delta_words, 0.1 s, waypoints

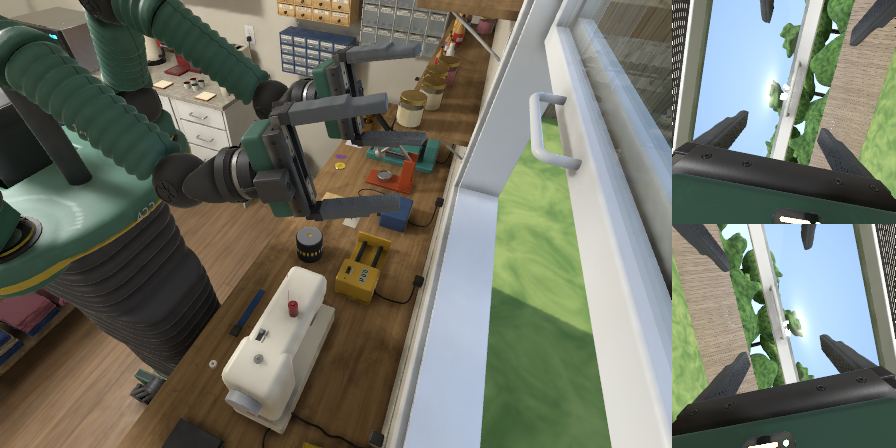R 59 201 293, 95 -28 -15, -26 -96 10, 110. L 114 196 431, 83 -28 -49, 26 96 -11, 110. Base. Camera 1877, 3 72 69, 100 -4 0

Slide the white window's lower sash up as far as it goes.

R left 6 down 4 away 2 tipaway 0 L left 4 down 8 away 2 tipleft 1 open 1 B500500500
